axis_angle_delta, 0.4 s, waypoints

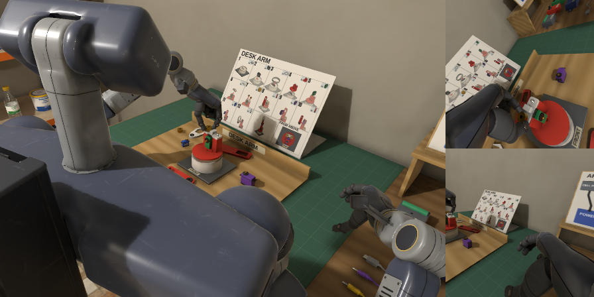R 383 -329 150, 29 53 -80, 94 -3 33, 68, tips 15 5 124, 24 89 125, 6 88 125, -10 40 66, -22 39 59. L 588 114 144, 0 2 -100, -61 79 2, 5, tips 16 -34 124, 15 -65 125, 6 -43 66, -10 -40 59, -21 -40 54. Base. Camera -221 -310 657, 76 35 -55, 43 -90 3

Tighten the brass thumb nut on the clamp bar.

right position: 0.0 0.0 0.0; rotation: 0.98 -0.21 0.08 0.1; gripper: 6.8; thumb: 0.0 0.0 0.0; index: 0.0 0.0 0.0; middle: 0.0 0.0 0.0; ring: 0.0 0.0 0.0; little: 0.0 0.0 -0.1
left position: -0.1 0.0 0.0; rotation: 0.00 -0.01 1.00 39.5; gripper: 0.6; thumb: 0.0 0.0 0.0; index: 0.0 0.0 0.0; middle: 0.0 0.0 0.2; ring: 0.1 0.0 0.1; little: 0.1 0.0 0.0
base: 0.0 0.0 0.0
